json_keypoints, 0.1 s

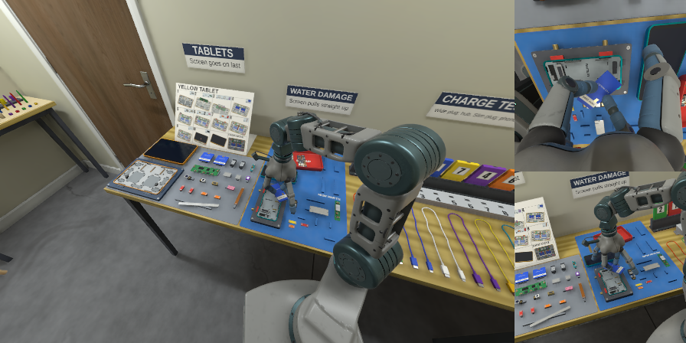R 476 66 68, 0 0 -100, 38 -93 0, 18, tips 0 -19 158, 97 0 156, 0 18 158, -106 0 152. Base. Camera 21 161 632, 70 -2 -72, -3 -100 0
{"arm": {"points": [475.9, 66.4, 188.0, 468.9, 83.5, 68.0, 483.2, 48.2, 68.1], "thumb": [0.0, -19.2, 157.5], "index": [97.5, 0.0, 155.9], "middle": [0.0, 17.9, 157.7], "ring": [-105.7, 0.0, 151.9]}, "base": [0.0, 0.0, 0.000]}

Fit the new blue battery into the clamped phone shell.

{"arm": {"points": [470.9, 87.6, 181.9, 471.1, 98.7, 61.9, 470.0, 75.5, 62.0], "thumb": [0.0, -8.9, 152.7], "index": [97.9, 0.0, 155.6], "middle": [0.0, 3.0, 149.9], "ring": [-101.3, 0.0, 154.5]}, "base": [0.1, 0.0, 0.000]}
